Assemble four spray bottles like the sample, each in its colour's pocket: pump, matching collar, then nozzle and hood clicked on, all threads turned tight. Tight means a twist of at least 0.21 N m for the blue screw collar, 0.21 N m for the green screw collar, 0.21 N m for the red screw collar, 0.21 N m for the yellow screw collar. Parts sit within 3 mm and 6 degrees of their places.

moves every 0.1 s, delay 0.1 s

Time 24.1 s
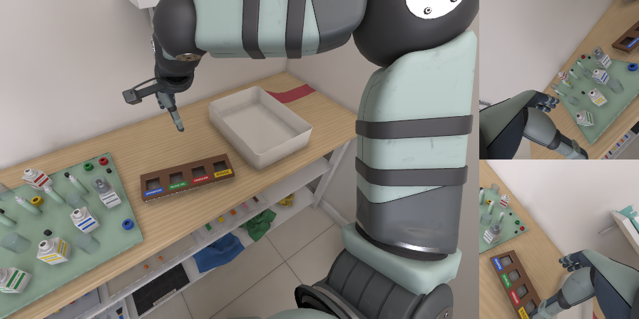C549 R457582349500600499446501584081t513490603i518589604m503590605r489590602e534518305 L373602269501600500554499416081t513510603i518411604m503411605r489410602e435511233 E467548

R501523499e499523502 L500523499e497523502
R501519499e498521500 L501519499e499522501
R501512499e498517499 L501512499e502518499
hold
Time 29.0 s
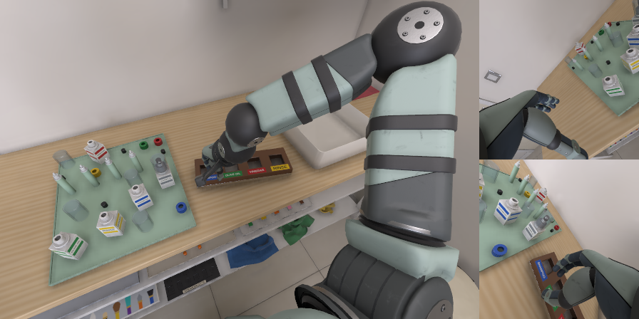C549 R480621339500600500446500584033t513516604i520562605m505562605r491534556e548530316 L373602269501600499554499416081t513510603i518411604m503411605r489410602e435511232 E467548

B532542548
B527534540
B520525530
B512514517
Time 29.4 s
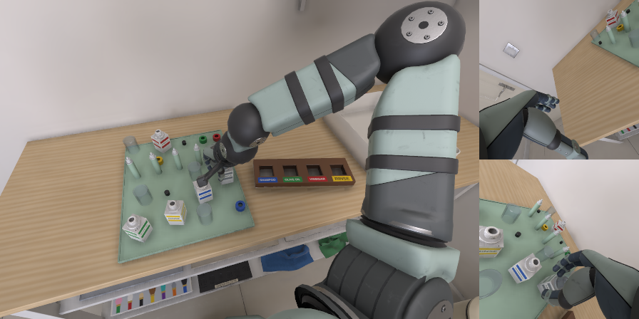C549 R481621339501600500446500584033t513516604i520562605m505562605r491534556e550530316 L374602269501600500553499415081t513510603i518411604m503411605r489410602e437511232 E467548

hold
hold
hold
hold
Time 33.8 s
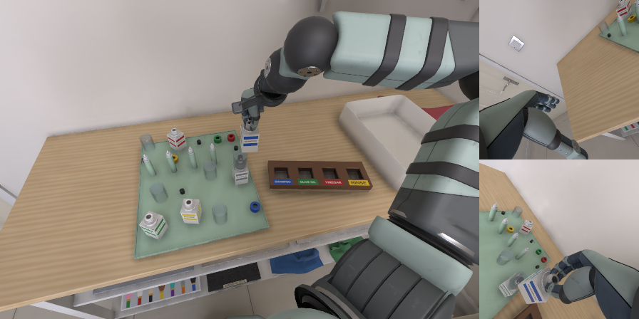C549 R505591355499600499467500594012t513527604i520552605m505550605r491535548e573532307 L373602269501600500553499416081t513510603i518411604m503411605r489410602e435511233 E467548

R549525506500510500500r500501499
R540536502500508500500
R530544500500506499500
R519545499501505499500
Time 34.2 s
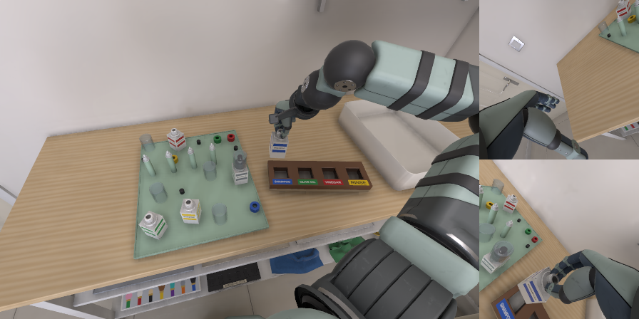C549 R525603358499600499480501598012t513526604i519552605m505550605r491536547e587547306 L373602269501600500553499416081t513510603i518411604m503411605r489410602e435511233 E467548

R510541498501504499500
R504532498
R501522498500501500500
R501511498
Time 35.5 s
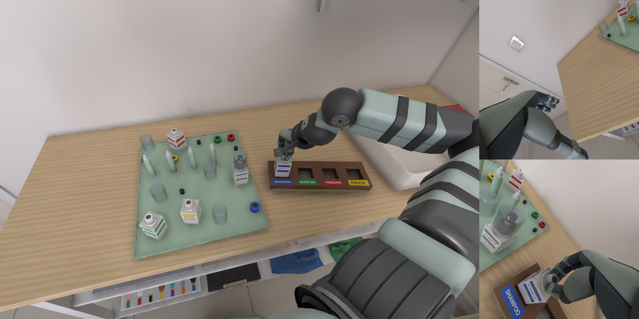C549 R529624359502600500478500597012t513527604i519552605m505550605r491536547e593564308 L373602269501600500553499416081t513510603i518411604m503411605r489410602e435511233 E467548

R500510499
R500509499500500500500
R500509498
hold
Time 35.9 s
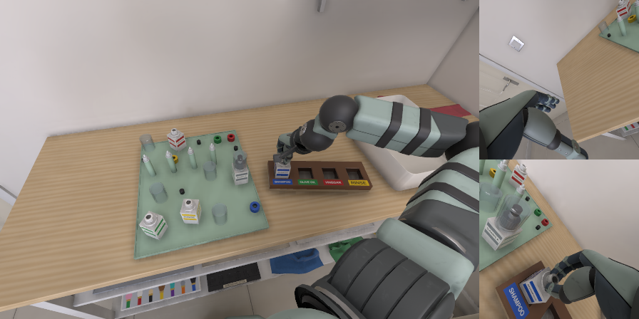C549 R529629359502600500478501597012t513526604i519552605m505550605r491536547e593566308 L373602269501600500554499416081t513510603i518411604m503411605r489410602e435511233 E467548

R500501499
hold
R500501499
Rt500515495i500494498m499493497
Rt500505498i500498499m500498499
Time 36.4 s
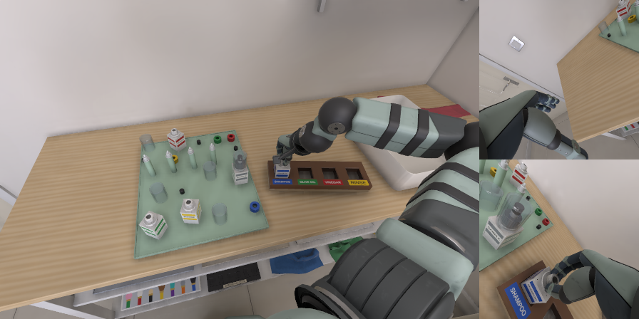C549 R529629359502600500478500597012t513526604i520551605m505550605r491536547e593567309 L373602269501600500554499416081t513510603i518411604m503411605r489410602e435511233 E467548

Rt500499500i500501500m500501500
hold
Ri499501500m500501500
Rt501500500i500502500m500501500
R500498499t500498500i500504500m500504500
R500490499t500494500i500509501m500510500r500499502
R497480498500499500500t500491500i500510501m500511501r500498505
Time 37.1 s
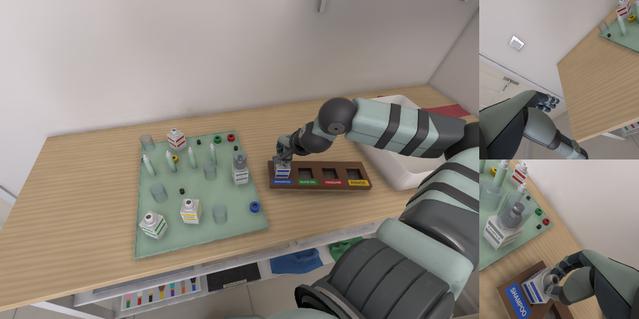C549 R529629359502600500478501597018t513523605i519553604m505552605r491536547e593566309 L373602269501600500554499416081t513510603i518411604m503411605r489410602e435511233 E467548

R486473494500495500500t500494500i500506501m500507501r500498506e491479503
R472470490500492500500t500498500m500503500r500499505e482467507
R456475486500489500500r500500504
R445482482500486500500
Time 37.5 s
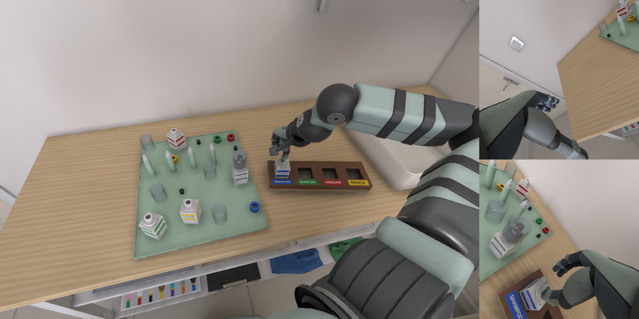C549 R523619357502600500471501596034t513516605i519562606m505562606r492534553e589558310 L373602269501600500554499416081t513510603i518411604m503411605r489410602e435511233 E467548

R441488479500485501500
R441492477500485501500
R442495474500485501500
R443497473500485501500
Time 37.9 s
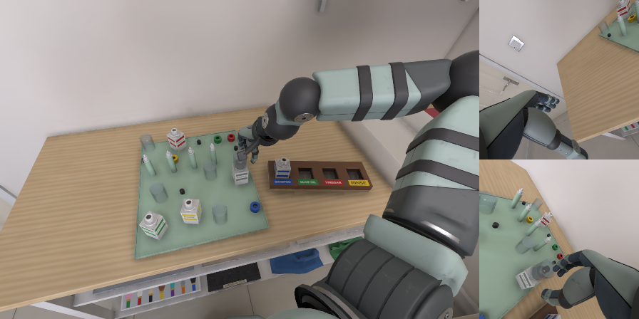C549 R499614349501600500452501588034t513516605i519562606m505563605r492534555e572540315 L373602269501600500554499416081t513510603i518411604m503411605r489410602e435511233 E467548

R444498471500485501500e453487508
R444500469500485501500
R445501468500485501500
R446502466500485501500
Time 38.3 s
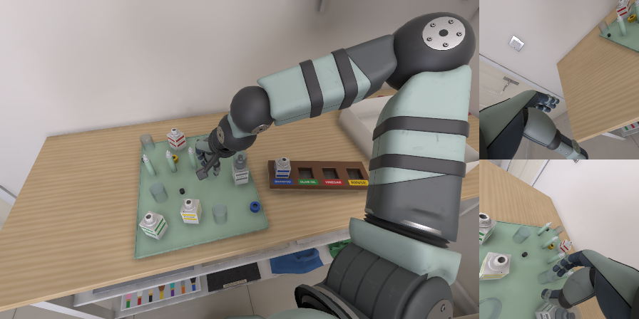C549 R474613337501600500433500575033t513516605i519562606m505563605r492534555e551533318 L373602269501600500554499416081t513510603i518411604m503411605r489410602e435511233 E467548

R448504464500485501500
R451507464500485501500e453503499
R456511466500486501500e457507500
R464514471500488501500e462509499
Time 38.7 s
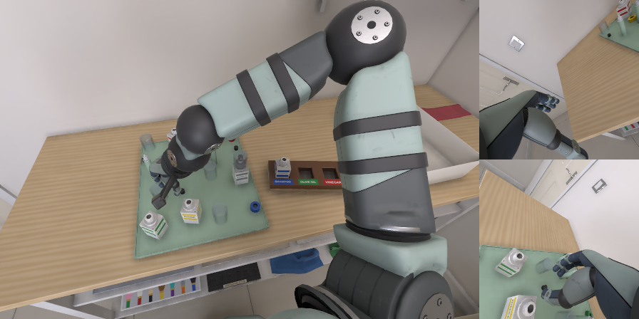C549 R451615322500600500418500558033t513516605i519562606m505563605r492534555e530531317 L373602269501600500554499416081t513510603i518411604m503411605r489410602e436511233 E467548

R476516480500492500500e472511500
R488516488500495500500
R496510495
hold
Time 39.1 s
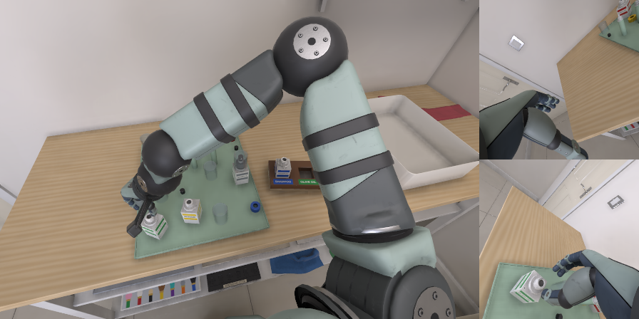C549 R440622312500600500411500546033t513516605i519562606m505563605r492534555e517535317 L373602269501600500554499416081t513510603i518411604m503411605r489410602e436511233 E467548

hold
hold
hold
hold
R502506499
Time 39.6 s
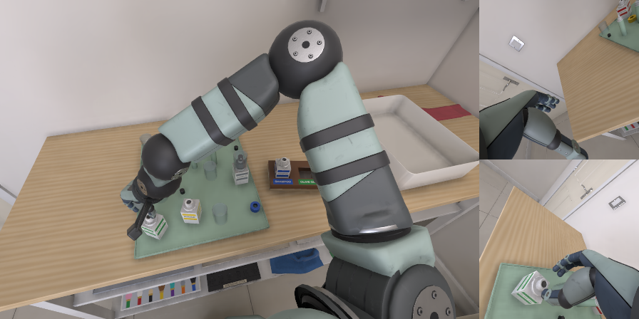C549 R439623312500600500411500546033t513516605i519562606m505563605r492534555e517535317 L373602269501600500553499416081t513510603i518411604m503411605r489410602e436511233 E467548

R503513499500500501500
R502516499
R501515500
R501509499
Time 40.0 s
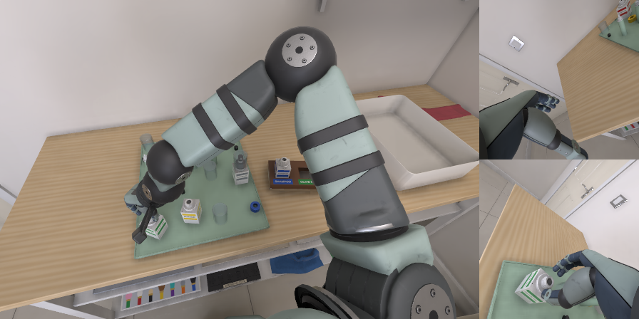C549 R440628312499600499411499546033t513516605i519562606m505563605r492534555e516538318 L373602269501600500553499416081t513510603i518411604m503411605r489410602e436511233 E467548

R501503499
hold
hold
hold
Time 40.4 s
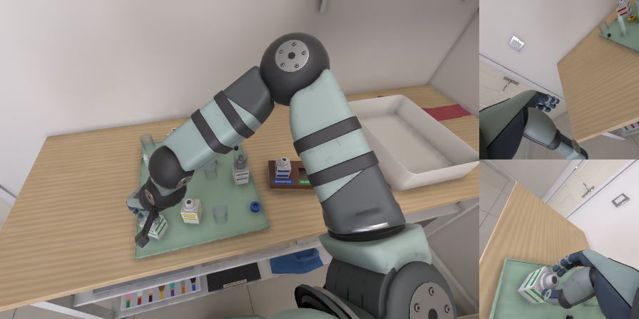C549 R440630312499600499411499546033t513516605i519562606m505563605r492534555e514539319 L373602269501600500554499416081t513510603i518411604m503411605r489410602e436511233 E467548

Re495490491
Re490478480
Re486475474
R500498500e485477471
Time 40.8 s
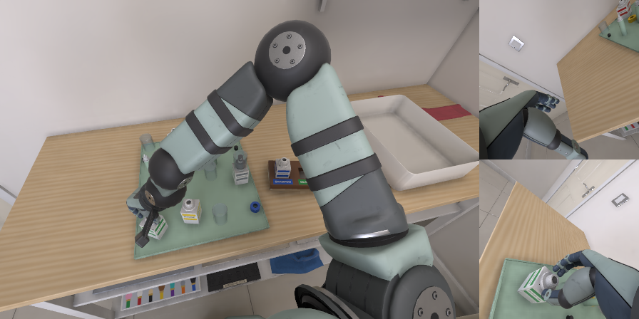C549 R440630312499600499411499546033t513516605i519562606m505563605r492534555e512535314 L373602269501600500553499416081t513510603i518411604m503411605r489410602e436511233 E467548

Re483480469
Re482483468
R502499500t500501500i501498500e481486467
Rt500504500i501495500m500496500e485491475
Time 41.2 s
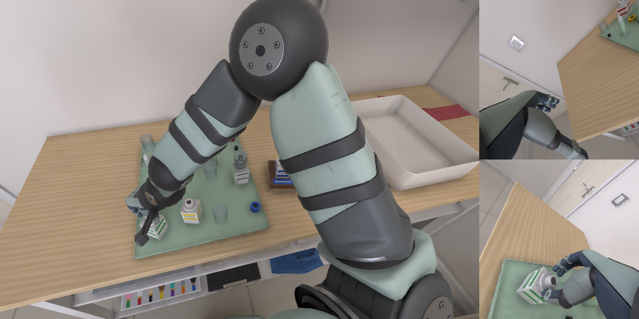C549 R440630312499600499411499546033t513516605i519562606m505563605r492534555e505525301 L373602269501600500554499416081t513510603i518411604m503411605r489410602e436511233 E467548

Rt500506500i500494500m500495500
R501499500500501500500i500493500m500495500
Rt500505500i500493500m500495500
Rt500505500i500493500m500495500
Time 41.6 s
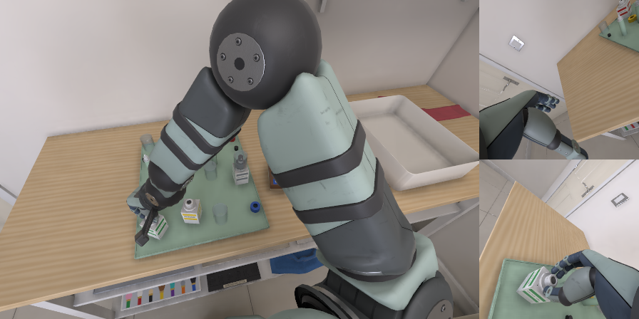C549 R440630312499600499412500547022t513522605i520555606m505558605r492534555e502523295 L373602269501600500554499416081t513510603i518411604m503411605r489410602e436511233 E467548

Ri500493500m500495500
Rt500499500i500498499m500495500
Rm500495500
Rm500495500
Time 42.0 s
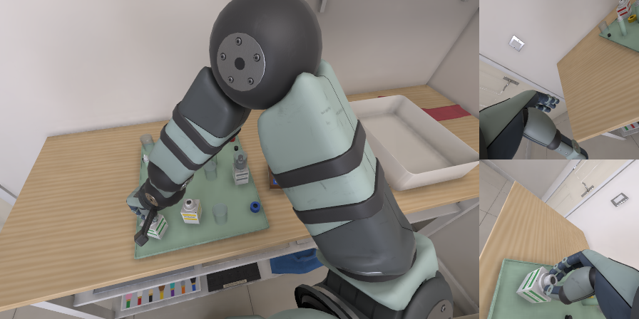C549 R440630312499600499412500547016t513522605i521551606m505552605r492534555e502523295 L373602269501600500554499416081t513510603i518411604m503411605r489410602e436511233 E467548

Rm500495500
R501494499m500495500
R502484500t500508498i499497499m500498498
R503473502500502500500t501516496i499494498m500496497r500500498
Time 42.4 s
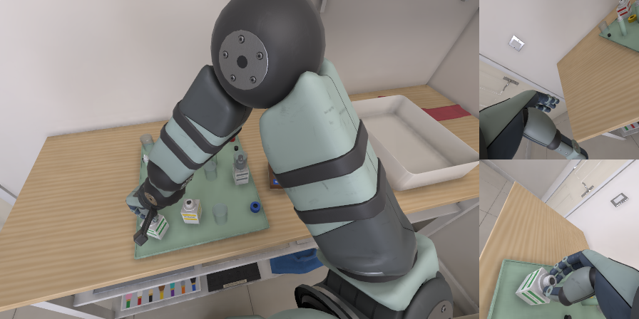C549 R440629312499600499412500547016t513521605i520551605m505547606r492534555e502523294 L373602269501600500554499416081t513510603i518411604m503411605r489410602e436511233 E467548

R506464506500504500500t501521494i498492498m499494496
R511458514500507500500i498492497r500500498
R517455524499510500500i498490496m499492496r500500498
R524459534499512500500i498489496m500492496r500500498
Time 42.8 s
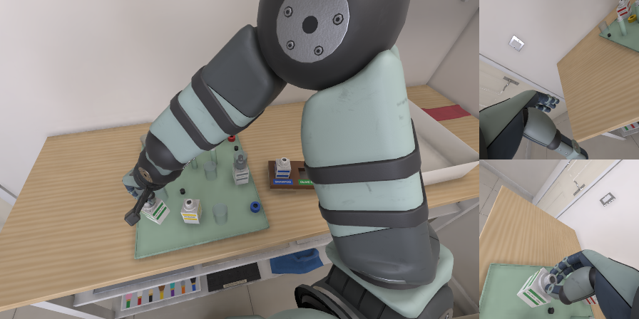C549 R443613317499600499415500553012t512525604i520551605m504548605r492534553e511515290 L373602269501600500553499416081t513510603i518411604m503411605r489410602e436511233 E467548

R530467539500513500500r500500498
R536475541500513500500
R539480542500514500500r500500498
R542485541500515500500
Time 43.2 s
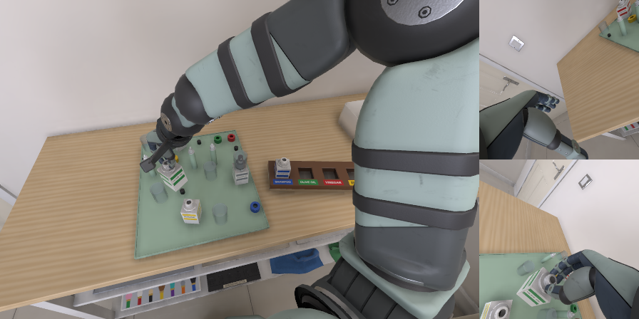C549 R456600334499600499427500569012t512525604i520551605m505547605r492534551e525510288 L373602269501600500553499416081t513510603i518411604m503411605r489410602e435511233 E467548

R545490538500516500500
R549494535500516500500r500501498
R551497531500516499500t502519493i498489496
R554499527500516499500m500492496r500501498
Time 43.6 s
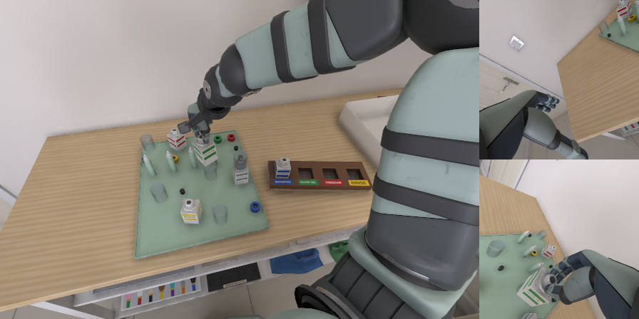C549 R476597350499600499445501584012t512525604i520551605m505547605r492535549e535510290 L373602269501600500553499416081t513510603i518411604m503411605r489410602e435511233 E467548

R555499523500517500500i498488496
R549500516500515500500r500501499
R537500509500510499500
R529500505500508499500
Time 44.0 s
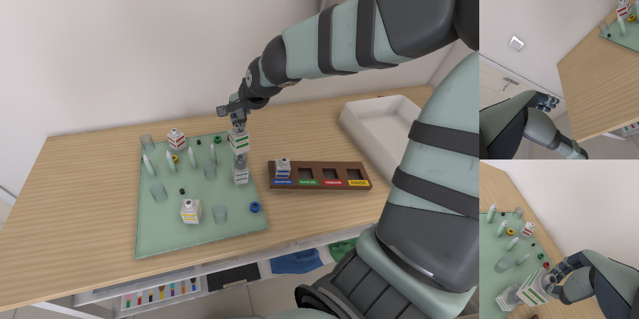C549 R497597359499600498466501594011t512526604i519551606m505547605r491536547e545510290 L373602269501600500553499416081t513510603i518411604m503411605r489410602e435511233 E467548

R527501504500508499500e500498494
R532502504500509500500e477492483
R544503503501512500500e468490480
R555506501501514500500e480495488
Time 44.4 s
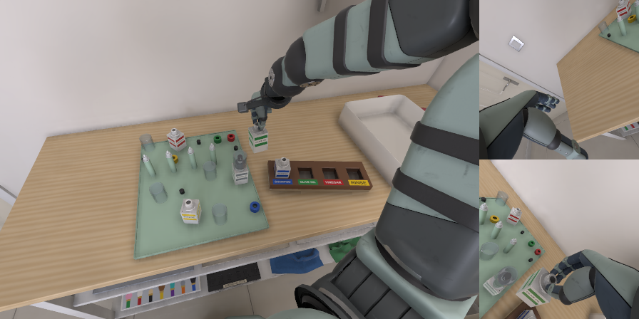C549 R510598362500600498478502598011t512526604i519551606m505547605r491536547e543508286 L373602269501600500553499416081t513510603i518411604m503411605r489410602e435511233 E467548

R559511498500515500500e496499498
R558518495499514499500e495502505
R554525493500513499500e484505513
R546530493500512499500e477509522
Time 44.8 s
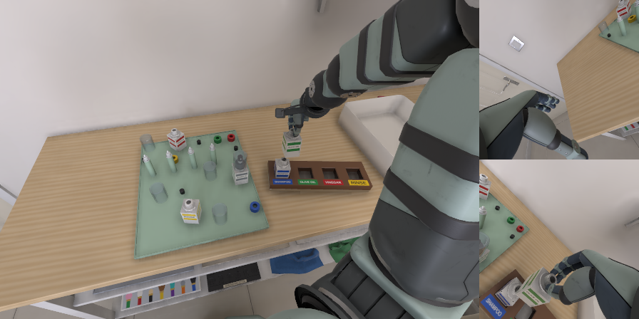C549 R535604361500600498499502600011t512526604i519551606m505547605r491536547e538507283 L373602269501600500554499416081t513510603i518411604m503411605r489410602e435511233 E467548

R534533493500510500500e475515531
R522533495500507500500e478518533
R512527497500505499500e488515527
R505519498e496510518
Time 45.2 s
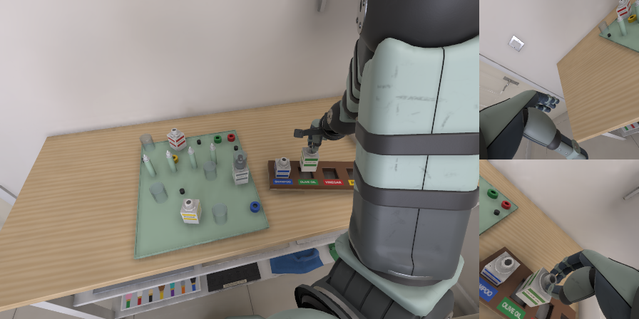C549 R548618359500600498513502599011t512526604i519551606m505547605r491536547e529512294 L373602269501600500553499416081t513510603i518411604m503411605r489410602e435511233 E467548

R501509498501501500500e499505508
Re499502503
hold
hold
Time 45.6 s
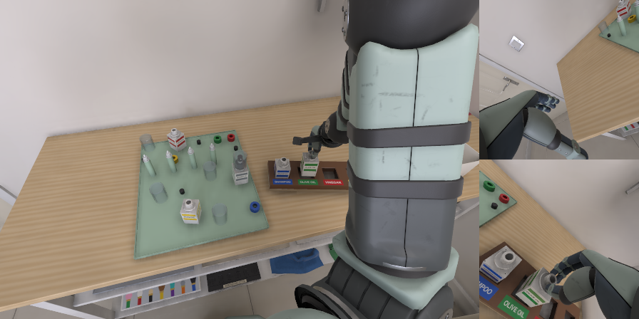C549 R549622358501600498514501599011t512526604i519551606m505547605r491536547e528515299 L373602269501600500554499416081t513510603i518411604m503411605r489410602e435511233 E467548

R501500498501498502500
R501500497503497503500
R502500497504496503500
R502501497504496503500
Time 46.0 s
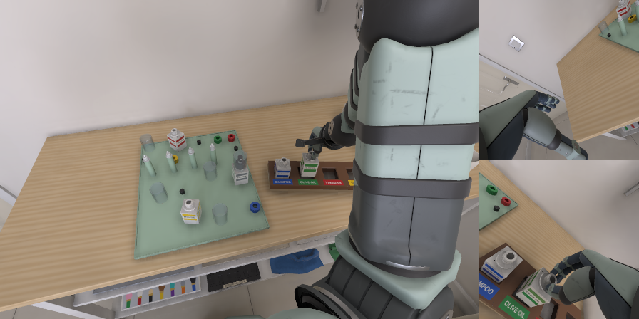C549 R549622358498600501511499599011t512526604i519551606m505547605r491536547e532515299 L373602269501600500553499416081t513510603i518411604m503411605r489410602e435511233 E467548

R501500498503497502500
R500499499501499501500
hold
hold
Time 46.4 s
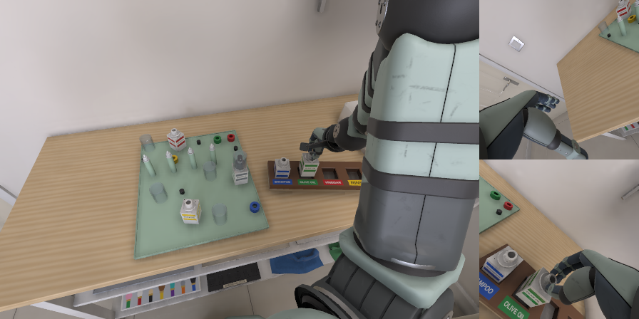C549 R549622358495600504508496600011t512526604i519551606m505547605r491536547e536515299 L373602269501600500554499416081t513510603i518411604m503411605r489410602e435511233 E467548

R500505499
R500510499
R500512499
R500510499t501518494i498487495
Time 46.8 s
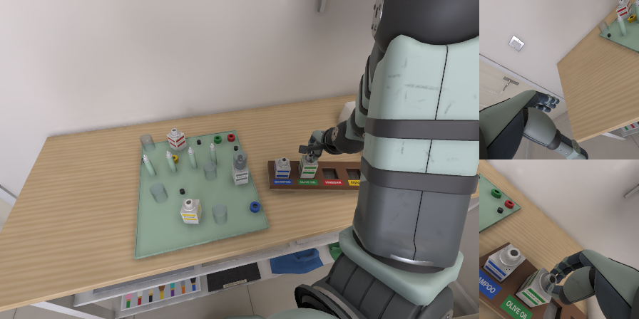C549 R549625358495600504508496600011t512526604i519551606m505547605r491536547e537516301 L373602269501600500554499416081t513510603i518411604m503411605r489410602e435511233 E467548

R500510499
R500509499
R500506499
hold
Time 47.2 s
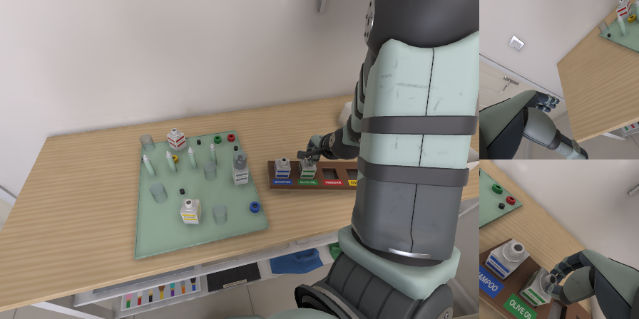C549 R549629358495600504508496600011t512525604i519550605m505547605r491536547e538519305 L373602269501600500553499416081t513510603i518411604m503411605r489410602e435511233 E467548

hold
R500501499
Rt502514496i499491497m500495498
Rt501505499i500497499m500498499
Rt500499500i500501500m500501500
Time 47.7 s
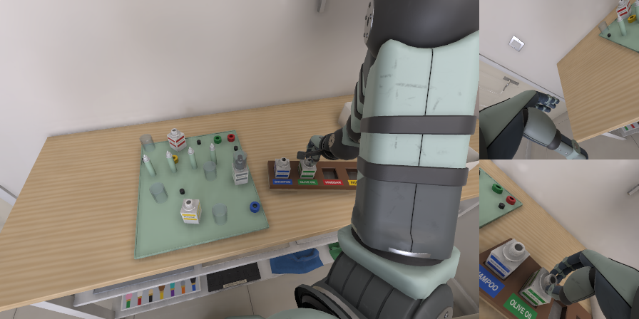C549 R549629358495600504508496600012t511525604i520550605m505547605r491536547e538519306 L373602269501600500553499416081t513510603i518411604m503411605r489410602e435511233 E467548

hold
Ri499501500m500501500
Rt500500499i500501500m500501500
R500498499t500498500i500503500m500504500
R500490499500500501500t501494500i500507500m500510500r500499502
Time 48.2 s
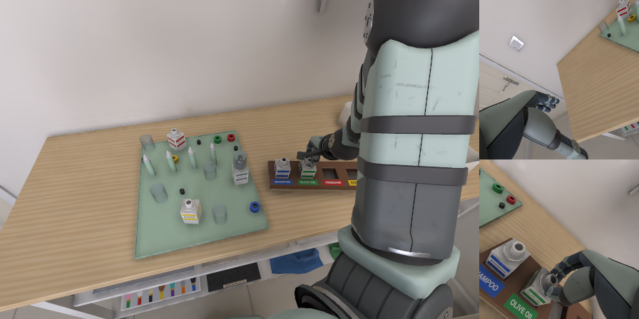C549 R549630358495600504508496600015t511523604i519552605m505549605r491536547e538519306 L373602269501600500554499416081t513510603i518411604m503411605r489410602e435511233 E467548

R498481499500499501500t501491500i500509500m500513500r500498505
R486474499500495500500t501494500r500498506
R472471500500491499500t501498500m500505501r500499505
R457475500500487499500r500500504
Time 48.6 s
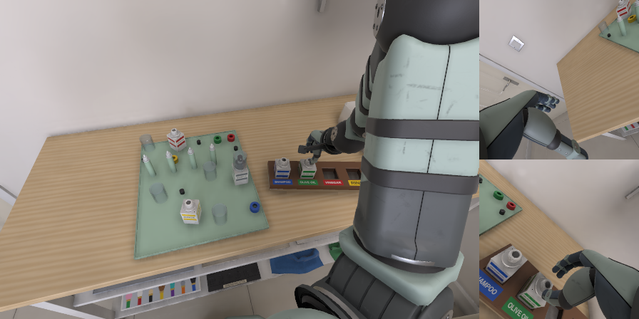C549 R546623358494600504505497600033t512515604i519560605m505561605r492534551e536515300 L373602269501600500553499416081t513510603i518411604m503411605r489410602e435511233 E467548

R446481498499485499500t500501500
R441487495499483499500t500501500
R440492492500482499500
R441495487500482500500
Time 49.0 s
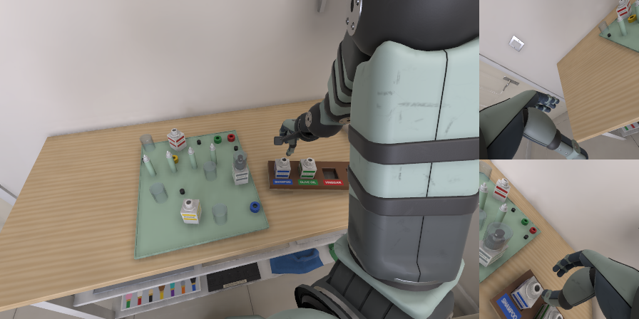C549 R525615358495600501483498599034t513516604i520562605m505562606r492534555e525511291 L373602269501600500554499416081t513510603i518411604m503411605r489410602e435511233 E467548

R442496483500482500500
R443497479500482499500
R444499475500482499500
R447501470500482499500
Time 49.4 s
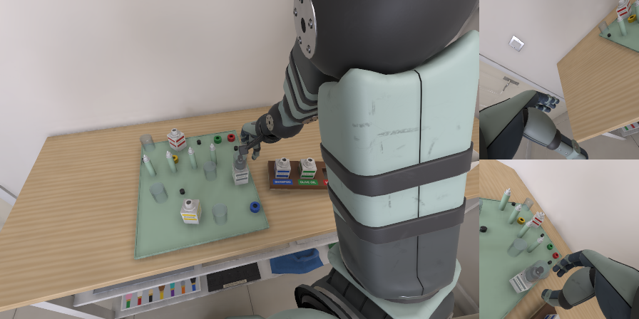C549 R500614351496600500458498591033t513516604i520562605m505562606r492534555e514512284 L373602269501600500554499416081t513510603i518411604m503411605r489410602e435511233 E467548

R450503467500482499500e489501487
R453505464500482499500e501498493
R456507462500483499500e507498501
R462511464500485500500e506500508
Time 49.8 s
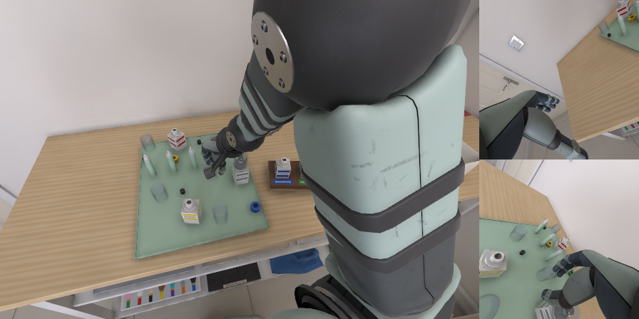C549 R478615337498600499435500576033t513516604i520562605m505562606r492534555e510511278 L373602269501600500554499416081t513510603i518411604m503411605r489410602e436511233 E467548

R470514468500488500500e501503512
R480516478500491500500e498506516
R489516487500494500500e494508514
R496510494e495506509
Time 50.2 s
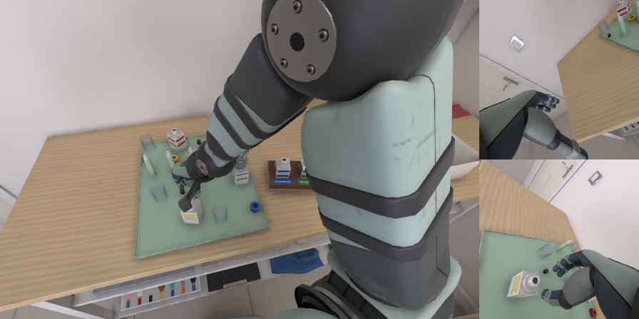C549 R464620324499600499422500563033t513516604i520562605m505562606r492534555e511512282 L373602269501600500554499416081t513510603i518411604m503411605r489410602e436511233 E467548

hold
hold
hold
hold
